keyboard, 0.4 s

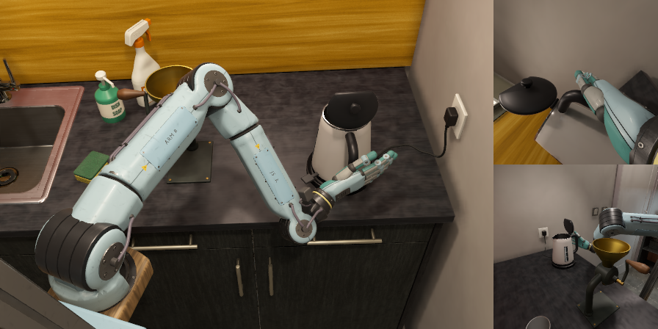R 200 894 867, 14 -25 96, 98 -11 -18, 28, tips 55 103 75, 26 143 97, 4 151 105, -17 141 102, -40 121 87. Camera 1062, -4 73 68, 100 6 0

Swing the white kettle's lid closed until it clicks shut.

> d4 r17 s13 k1 e1 j1 thumb 0 1 -1 ring 0 2 -2 little 0 1 -1
